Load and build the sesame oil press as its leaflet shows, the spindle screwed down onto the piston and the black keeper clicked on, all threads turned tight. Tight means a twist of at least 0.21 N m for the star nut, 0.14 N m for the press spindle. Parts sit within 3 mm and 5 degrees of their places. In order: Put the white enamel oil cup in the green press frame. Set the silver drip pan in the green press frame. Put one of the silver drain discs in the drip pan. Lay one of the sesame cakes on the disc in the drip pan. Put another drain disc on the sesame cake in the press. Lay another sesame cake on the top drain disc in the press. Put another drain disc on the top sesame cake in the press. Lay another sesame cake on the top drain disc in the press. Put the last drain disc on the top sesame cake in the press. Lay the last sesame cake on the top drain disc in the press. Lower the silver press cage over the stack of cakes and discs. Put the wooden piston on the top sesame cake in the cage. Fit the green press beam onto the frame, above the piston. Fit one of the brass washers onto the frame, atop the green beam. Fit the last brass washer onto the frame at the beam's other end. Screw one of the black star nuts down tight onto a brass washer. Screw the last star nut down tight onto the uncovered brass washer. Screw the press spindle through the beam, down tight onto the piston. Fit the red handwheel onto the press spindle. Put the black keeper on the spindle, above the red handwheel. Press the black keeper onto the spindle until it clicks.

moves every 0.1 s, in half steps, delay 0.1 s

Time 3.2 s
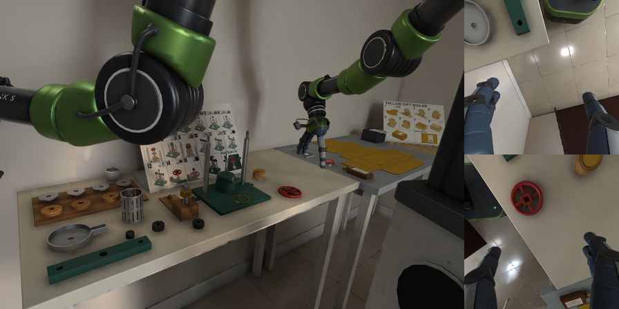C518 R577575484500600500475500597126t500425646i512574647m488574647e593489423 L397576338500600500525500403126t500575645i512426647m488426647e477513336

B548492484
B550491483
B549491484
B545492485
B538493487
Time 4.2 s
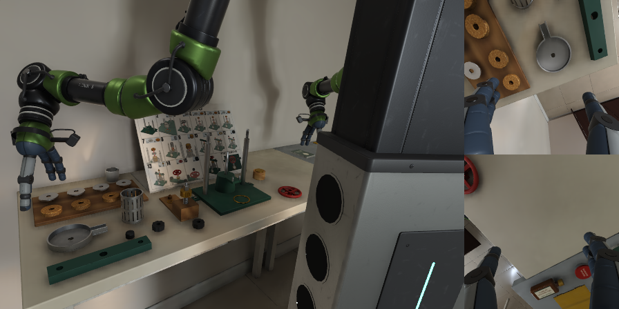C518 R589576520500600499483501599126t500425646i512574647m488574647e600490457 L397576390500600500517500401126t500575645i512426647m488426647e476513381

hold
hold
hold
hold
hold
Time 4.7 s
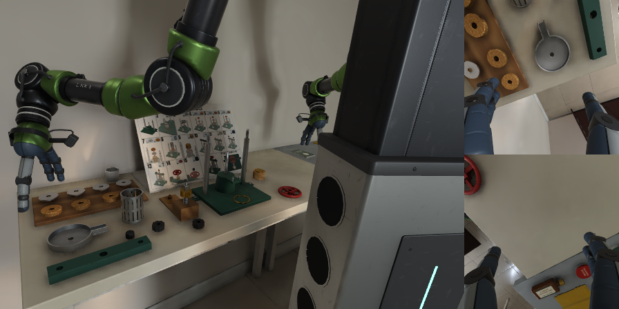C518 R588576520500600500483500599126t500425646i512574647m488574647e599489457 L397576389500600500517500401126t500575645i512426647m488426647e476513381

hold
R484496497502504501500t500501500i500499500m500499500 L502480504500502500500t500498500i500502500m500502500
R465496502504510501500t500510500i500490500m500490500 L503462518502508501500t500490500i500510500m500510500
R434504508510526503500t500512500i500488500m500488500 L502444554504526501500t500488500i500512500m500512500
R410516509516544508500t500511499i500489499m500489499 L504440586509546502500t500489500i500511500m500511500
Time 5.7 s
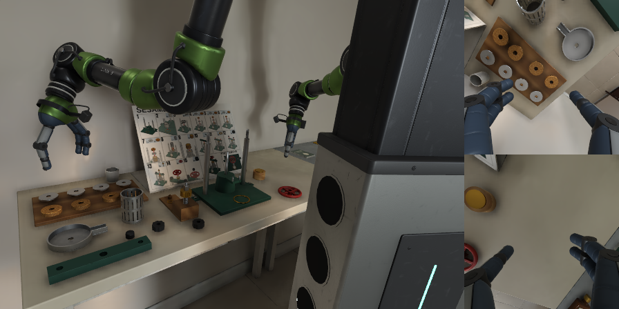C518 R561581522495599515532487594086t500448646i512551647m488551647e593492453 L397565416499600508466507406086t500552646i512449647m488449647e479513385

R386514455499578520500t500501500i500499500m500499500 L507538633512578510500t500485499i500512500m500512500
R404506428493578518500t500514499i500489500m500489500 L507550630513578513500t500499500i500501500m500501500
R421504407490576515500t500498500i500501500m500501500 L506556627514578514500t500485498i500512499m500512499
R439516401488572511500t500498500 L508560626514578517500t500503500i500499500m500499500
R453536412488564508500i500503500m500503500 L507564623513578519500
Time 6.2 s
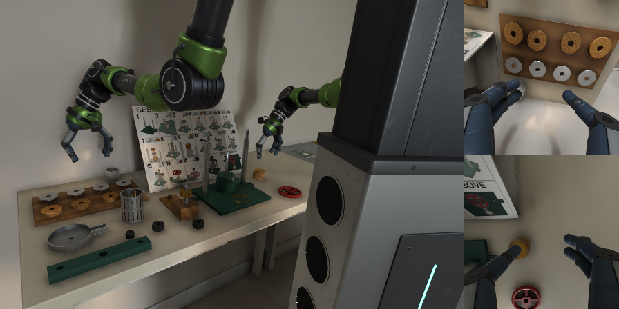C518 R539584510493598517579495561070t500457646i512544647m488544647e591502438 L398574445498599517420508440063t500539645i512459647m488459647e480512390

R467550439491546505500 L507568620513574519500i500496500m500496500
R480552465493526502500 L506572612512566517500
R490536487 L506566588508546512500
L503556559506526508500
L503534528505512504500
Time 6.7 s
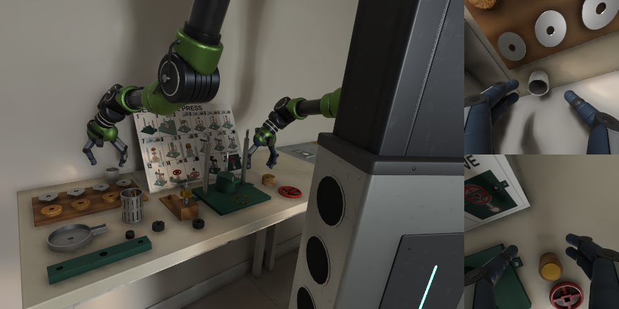C518 R533593500495599513592500539076t500453646i512546647m488546647e591507428 L399588468497597524401501484071t500545646i512456647m488456647e477510397

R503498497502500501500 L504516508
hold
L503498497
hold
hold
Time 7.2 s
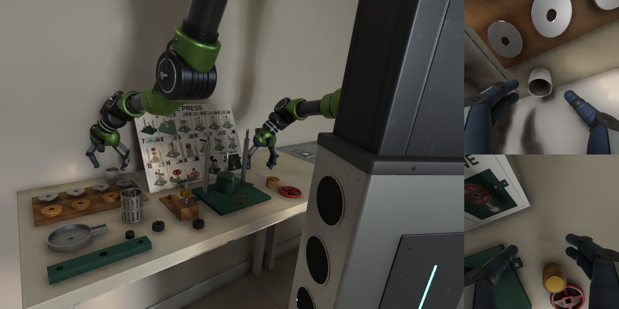C518 R533593500494599513592500539076t500453646i512546647m488546647e591507428 L399592471497596526401500487072t500545646i512456647m488456647e476509400

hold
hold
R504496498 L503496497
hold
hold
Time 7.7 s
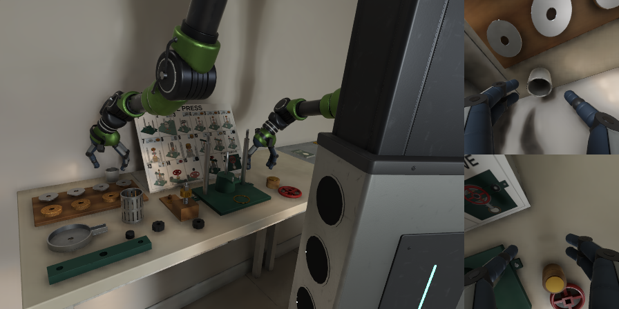C518 R533593500494599513592500539076t500453646i512546647m488546647e591507428 L399592471497596526401500487072t500545646i512456647m488456647e476509400

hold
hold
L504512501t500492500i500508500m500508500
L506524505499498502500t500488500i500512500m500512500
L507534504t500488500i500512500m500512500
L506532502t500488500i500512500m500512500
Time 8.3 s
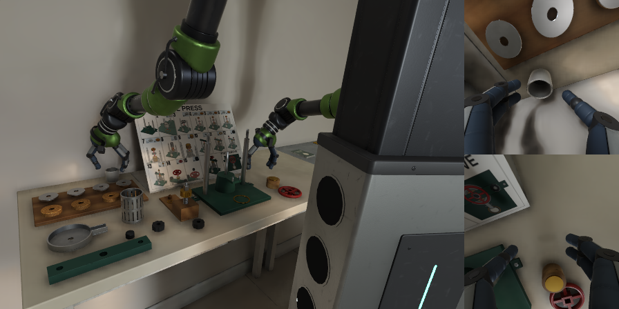C518 R533593500494599513592500539076t500453646i512546647m488546647e591507428 L399594471497597526401500487060t500539646i512462647m488462647e475508401

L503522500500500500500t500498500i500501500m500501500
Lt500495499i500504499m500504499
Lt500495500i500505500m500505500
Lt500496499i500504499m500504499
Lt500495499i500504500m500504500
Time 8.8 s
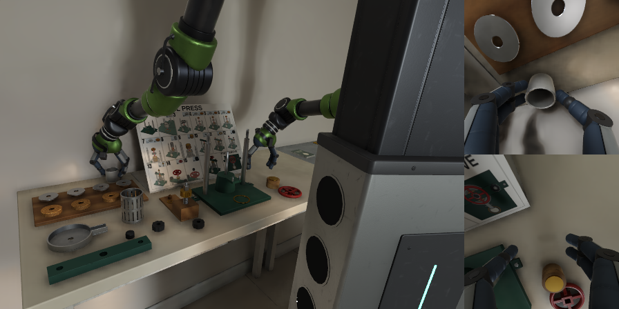C518 R533593500494599513592500539076t500453646i512546647m488546647e591507428 L400598472496597525401500486040t500529645i512471646m488472646e473507403

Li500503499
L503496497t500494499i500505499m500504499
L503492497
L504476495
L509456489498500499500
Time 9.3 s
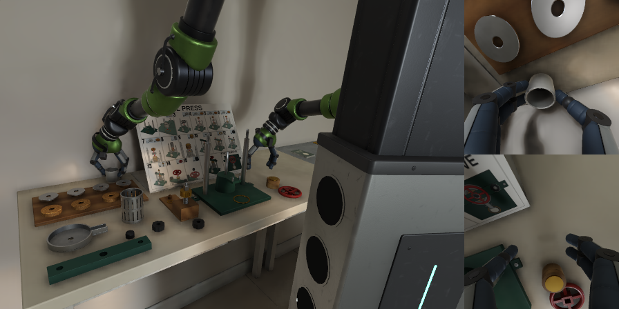C518 R533593500494599513592500539076t500453646i512546647m488546647e591507428 L400598472496597525401500486038t500527645i512472647m488473646e473507403

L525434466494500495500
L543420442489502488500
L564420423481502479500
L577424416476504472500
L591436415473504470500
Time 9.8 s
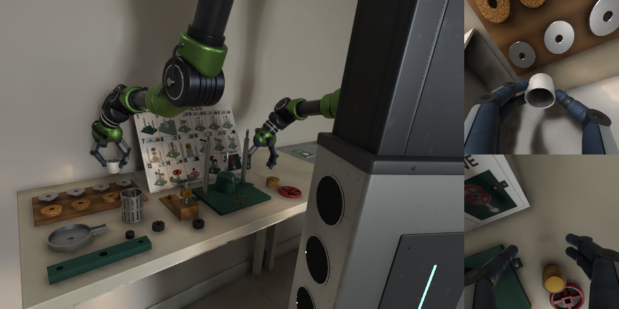C518 R533593500494599513592500539076t500453646i512546647m488546647e591507428 L406586464502598520401504487038t500527645i512472647m488473646e481512394

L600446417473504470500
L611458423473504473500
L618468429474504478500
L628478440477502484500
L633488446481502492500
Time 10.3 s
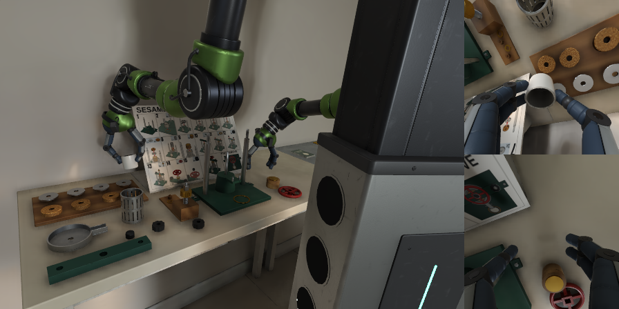C518 R533593500494599513592500539076t500453646i512546647m488546647e591507428 L427575446521598501403521487038t500527645i512472647m488473646e491515384

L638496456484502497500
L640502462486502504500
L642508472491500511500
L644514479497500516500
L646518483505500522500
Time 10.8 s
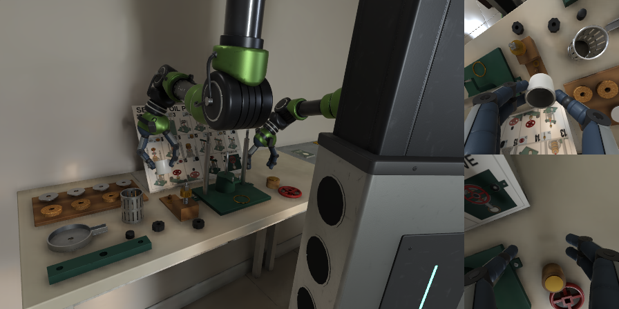C518 R534593500494599513592500539076t500453646i512546647m488546647e591507428 L456574437521597490403520485038t500527645i512472647m488473646e503517370

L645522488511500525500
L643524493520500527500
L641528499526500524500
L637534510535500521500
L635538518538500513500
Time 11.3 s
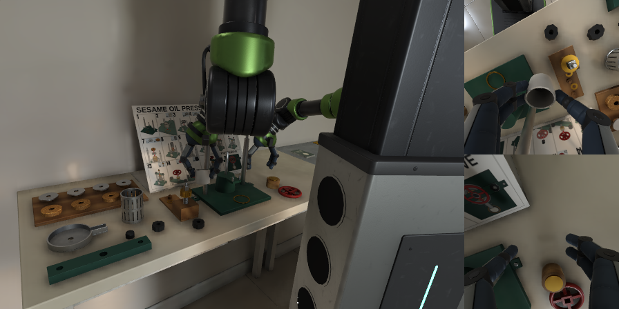C518 R534593500494599513592500539076t500453646i512546647m488546647e591507428 L486579436503600498401502486037t500527645i512472647m488473646e502514353

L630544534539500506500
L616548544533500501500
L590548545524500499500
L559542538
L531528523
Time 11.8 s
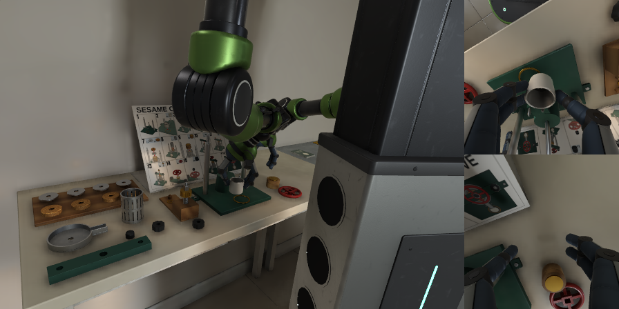C518 R533593500494599513592500539076t500453646i512546647m488546647e591507428 L511588443495597523401498486037t500527645i512472647m488473646e494515357

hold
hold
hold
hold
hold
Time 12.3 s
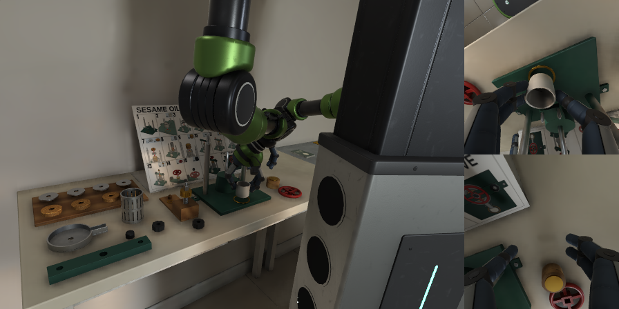C518 R534593500494599513592500539076t500453646i512546647m488546647e591507428 L514591446496597525401499486037t500527645i512472647m488473646e495516361

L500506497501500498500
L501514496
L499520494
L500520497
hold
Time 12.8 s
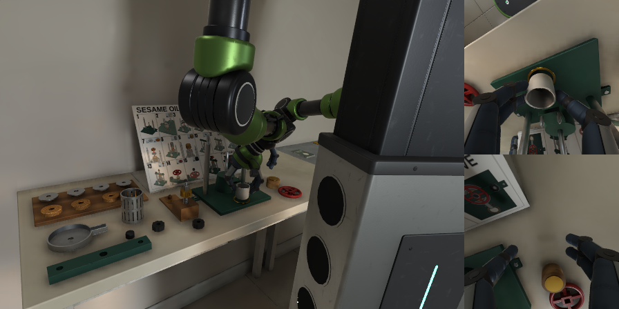C518 R534593500494599513592500539076t500453646i512546647m488546647e591507428 L514593446497597525401500486037t500527645i512472647m488473646e495516360

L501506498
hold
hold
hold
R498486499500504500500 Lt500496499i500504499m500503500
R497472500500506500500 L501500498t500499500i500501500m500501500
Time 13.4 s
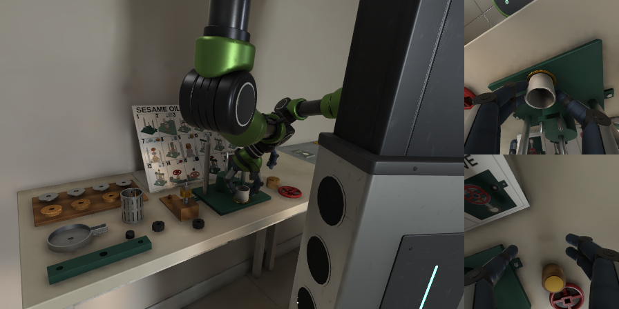C518 R534593500494599513592500539076t500453646i512546647m488546647e591507428 L514595446497597526401500486037t500527645i512472647m488473646e495516361

R501464498500510500500 Lt500501500i500499500m500499500
R508466494500512500500 L501498498t500502500i500498500m500498500
R512486492500512500500 L500480497t500503500i500496500m500496500
R511510493500512500500 L497458497t500504500i500495500m500495500
R505528497500512500500 L485432496500498500500t500512500i500488500m500488500
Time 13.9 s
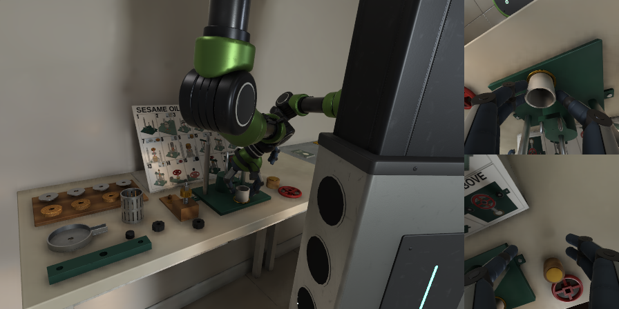C518 R534587500495599513595500532076t500453646i512546647m488546647e593509424 L514595446497597526401500486042t500530645i512470647m488471647e495516361

R497534500500510500500 L470412496501494498500t500520500i500482500m500481500
R493524502 L448398494504486495500t500525500i500476500m500475500
L428392490506476492500t500527500i500474500m500473500
L412390487510466490500t500521500i500479500m500479500
L405392486510460490500i500488499m500488499
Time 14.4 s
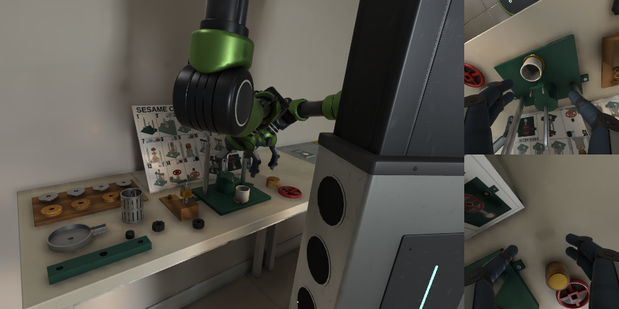C518 R534593500496599513596500527076t500453646i512546647m488546647e592508425 L507577445498596527402503480095t500556646i512444647m488444647e494514353

L401396485510456490500
L398402486509454492500
L391410485508454494500
L385420483505454497500
L377442479503454497500
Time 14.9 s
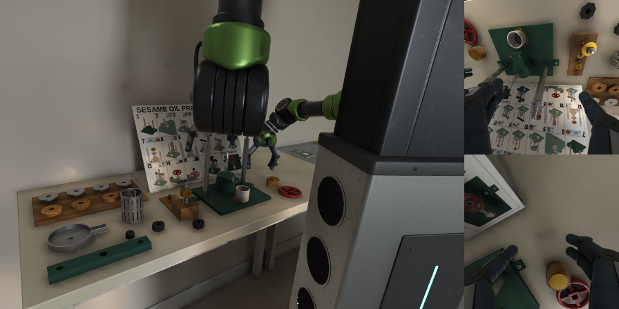C518 R534593500496599513596500527076t500453646i512546647m488546647e592508425 L485555442496594533414513451120t500569646i512432646m488432646e501513347

L374468471500454497500
L377508458497454497500
L384540446495454496500
L396566435493454496500
L405576427491454495500
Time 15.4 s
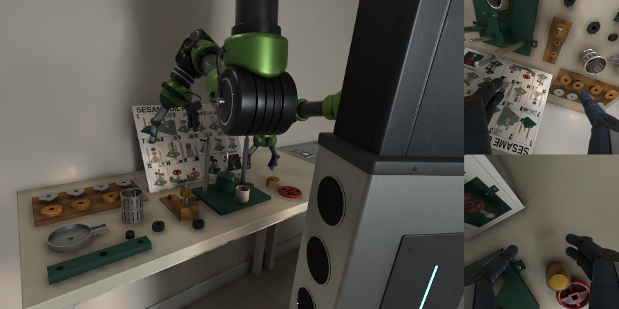C518 R534593500496599513596500527076t500453646i512546647m488546647e592508425 L459550436489595530435516426120t500569646i512432646m488432646e510514354

L411582419489452494500
L415582414489452491500
L419582413486452489500
L419580413485454487500
L420580411483454486500
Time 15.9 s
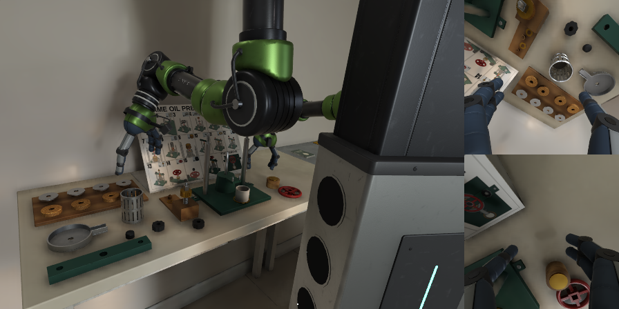C518 R534593500496599513596500527076t500453646i512546647m488546647e592508425 L440567419486597519465513407120t500569646i512432646m488432646e512515362

L422580409484454484500
L423580408486454483500
L425580409486456483500
L426580410489462485500
L431578414490470487500
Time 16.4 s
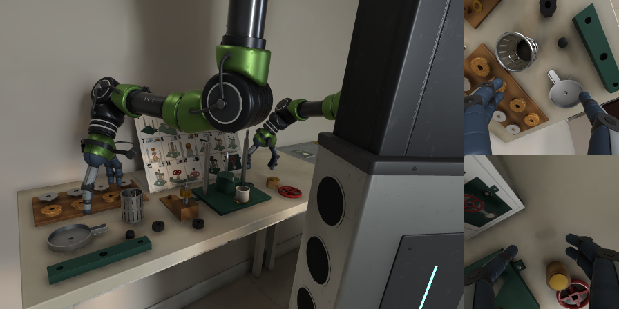C518 R534593500496599513596500527076t500453646i512546647m488546647e592508425 L423584400495600505498505400120t500569646i512432646m488432646e502517373

L446570430494480492500
L464556449495488496500
L482534472
hold
hold
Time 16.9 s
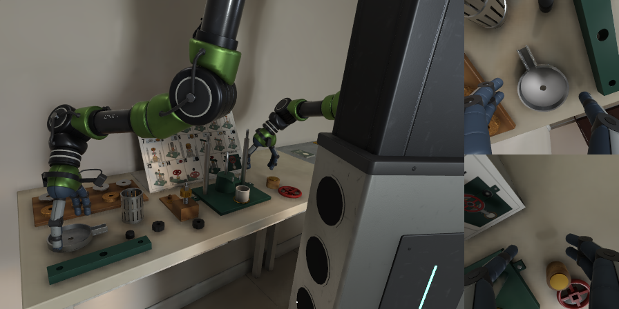C518 R534593500496599513596500527076t500453646i512546647m488546647e592508425 L412598386501600501514501401120t500569646i512432646m488432646e488515378

hold
hold
hold
L501500498500504500500t500492500i500509500m500509500
L501500498500508500500t500495500i500502500m500502500
L501502498500514500500t500496501i500504501m500504501
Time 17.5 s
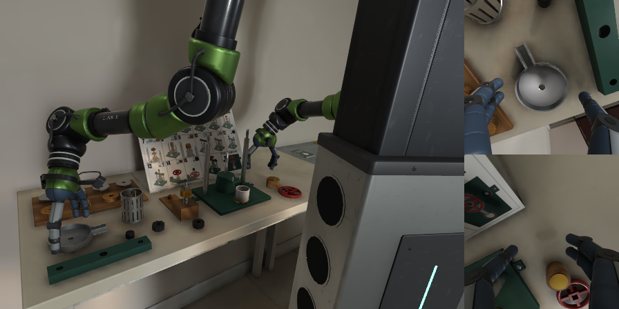C518 R534593500496599513596500527076t500453646i512546647m488546647e592508425 L412598386500600500513500401116t500568646i512434647m488434647e487515378

L501502498499518502500t500497499i500505500m500505500
L501502498499516502500i500505500m500505500
L501504496499514502500
L501512498
L501520498t500495501i500503500m500503500
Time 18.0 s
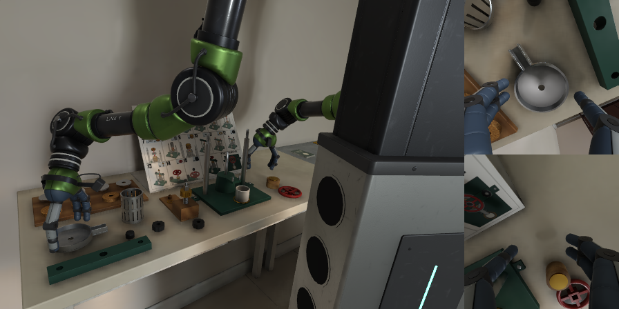C518 R534593500496599513596500527076t500453646i512546647m488546647e592508425 L412599386500600499503499400102t500561645i512441647m488441647e489516377

L501518498t500497500i500502500m500502500
L501510498t500496500i500502500m500502500
Lt500500499i500500499m500500499
Lt500501500i500500499m500500499
Li500499500m500499500
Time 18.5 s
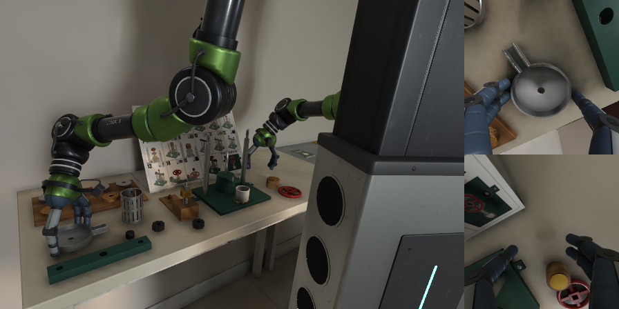C518 R534593500496599513596500527076t500453646i512546647m488546647e592508425 L411602386500600499501499400097t500558645i512443646m488443646e488515378

hold
Lt500494500i500507500m500506500
L501502498t500495500i500506500m500506500
Lt500495500i500506500
L501502498t500499500i500501500
Lt500494501i500505501m500505501
Lt500487500i500511500m500510500
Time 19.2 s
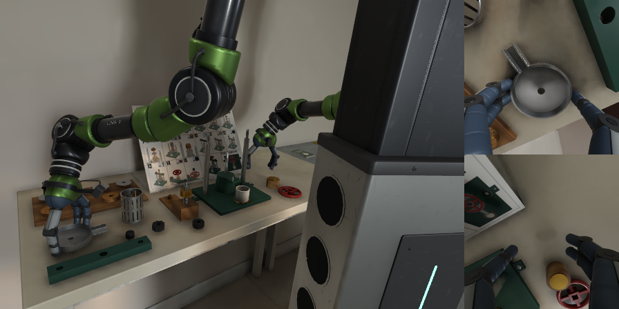C518 R534593500496599513596500527076t500453646i512546647m488546647e592508425 L411603386500600499501499400088t500553645i512448646m488448646e488515378

Lt500481499i500515500m500515500
hold
Lt500482499i500516500m500515500
Lt500485500i500514500m500513500
Lt500487500i500512500m500511500
Lt500489500i500511500m500510500
L503486500
L504468501t500489500
L505438512500504503500
L511410527502510507500t500489500m500509500
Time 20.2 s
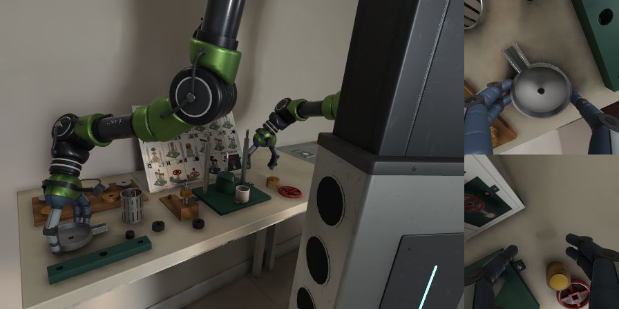C518 R534593500496599513596500527076t500453646i512546647m488546647e592508425 L412601386500600500501500400084t500551645i512449646m488450646e488516377

L518394544503520513500i500510500
L527390559505530519500
L532398571505536522500
L539408579507540524500
L544418588507542524500
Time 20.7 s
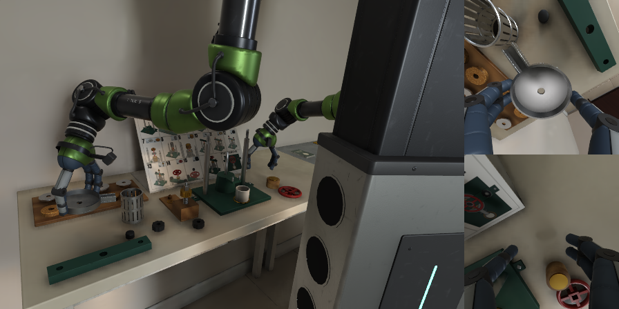C518 R534593500496599513596500527076t500453646i512546647m488546647e592508425 L415581395490599502485501401084t500551645i512449646m488450646e500517374

L549428595508542522500
L554436601509544520500
L558444605509544518500
L563452609510546513500
L568458613510546510500
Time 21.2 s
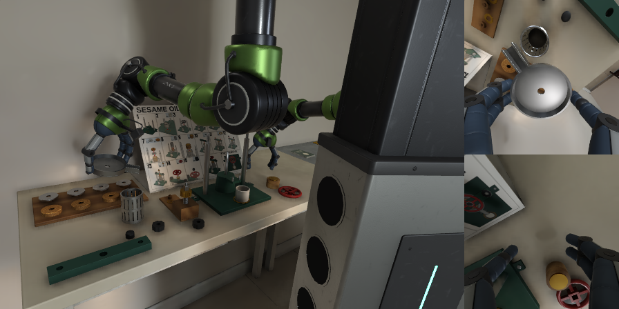C518 R534593500496599513596500527076t500453646i512546647m488546647e592508425 L425566416476596512455500411084t500551645i512449646m488450646e509516366

L572466614508546506500
L575470614505546504500
L578474613500546500500
L580478610497546497500
L584482608494548495500
